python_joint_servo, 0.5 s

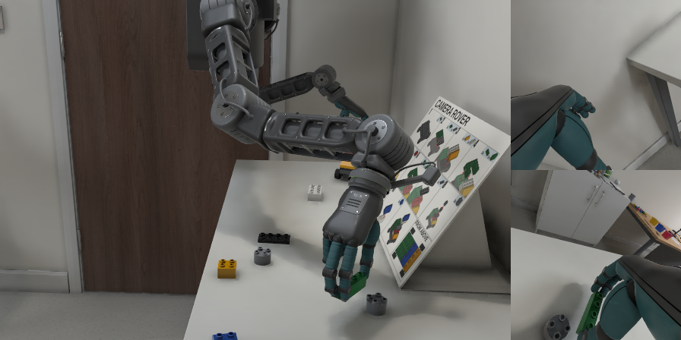R joints 18 46 20 58 -4 -90 80, 373 -809 55, -1 0 -100, -46 -89 1, 60, tips 15 7 125, 24 82 126, 6 82 126, -10 42 60. L joints -27 11 -4 139 1 -74 11, 360 232 41, 1 0 -100, -100 0 -1, 96, tips 15 12 123, 21 -106 124, 4 -106 125, -13 -107 122. Torso joints 305. Base. Camera 359 -1556 449, -17 94 -29, 98 18 1
right.servo_j([0.310, 0.806, 0.349, 1.018, -0.072, -1.569, 1.391])
right.gripper.move(0.060)
right.move_thumb(0.015, 0.007, 0.125)
right.move_index(0.024, 0.082, 0.126)
right.move_middle(0.006, 0.082, 0.126)
right.move_ring(-0.010, 0.042, 0.060)
left.servo_j([-0.478, 0.190, -0.063, 2.426, 0.019, -1.288, 0.194])
left.gripper.move(0.096)
left.move_thumb(0.015, 0.012, 0.123)
left.move_index(0.021, -0.106, 0.124)
left.move_middle(0.004, -0.106, 0.125)
left.move_ring(-0.013, -0.107, 0.122)
torso.move(0.305)
base.move(0.000, 0.000, 0.000)

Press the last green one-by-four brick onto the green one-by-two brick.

right.servo_j([0.456, 0.757, 0.330, 0.916, -0.193, -1.781, 1.678])
right.gripper.move(0.045)
right.move_thumb(0.015, 0.013, 0.125)
right.move_index(0.023, 0.079, 0.126)
right.move_middle(0.006, 0.079, 0.125)
right.move_ring(-0.010, 0.042, 0.059)
